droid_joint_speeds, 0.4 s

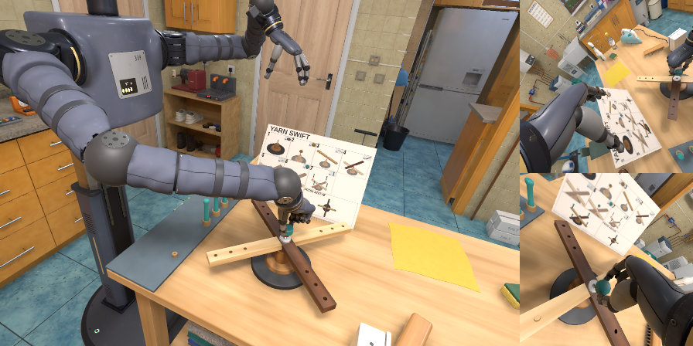R joints 70 17 -83 54 105 -55 -56, 631 -31 156, 0 0 -100, 17 99 0, 14, tips 15 28 124, 16 69 125, 6 45 63, -10 42 56, -22 41 51. L joints 90 63 -57 122 76 -97 53, 478 263 479, 0 0 -100, -100 0 0, 96, tips 15 12 123, 21 -106 124, 4 -106 125, -13 -107 122, -28 -104 102. Torso joints 883. Base. Camera 752 -606 648, -31 81 -50, 91 40 8

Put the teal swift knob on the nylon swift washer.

[0.02, -0.17, 0.05, -0.30, 0.04, -0.07, -0.15, 1.00, 0.000, 0.000, 0.000, 0.000, 0.000, 0.000, 0.000, 0.000, 0.000, 0.000, 0.000, 0.000, 0.000, 0.000, 0.000, 0.00, 0.00, 0.00, 0.00, 0.00, 0.00, 0.00, 0.00, 0.000, 0.000, 0.000, 0.000, 0.000, 0.000, 0.000, 0.000, 0.000, 0.000, 0.000, 0.000, 0.000, 0.000, 0.000, 0.000, 0.000, 0.000, 0.000]
